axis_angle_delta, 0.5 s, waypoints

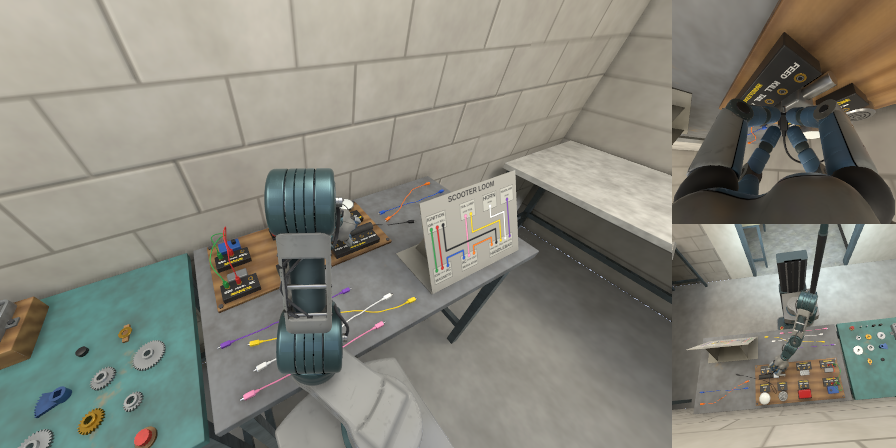R 564 -203 935, 37 -48 -80, 91 -1 42, 20, tips 0 -20 156, 17 0 156, 0 19 156, -20 0 157. Base. Head -28 42. Camera 14 124 1554, 65 -34 -67, -46 -89 0

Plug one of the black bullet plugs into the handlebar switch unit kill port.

position: -0.5 0.4 -1.8; gripper: 1.8; thumb: 0.0 0.0 0.0; index: 0.0 0.0 0.0; middle: 0.0 -0.2 -0.1; ring: 0.2 0.0 -0.1
base: 0.0 0.0 0.0
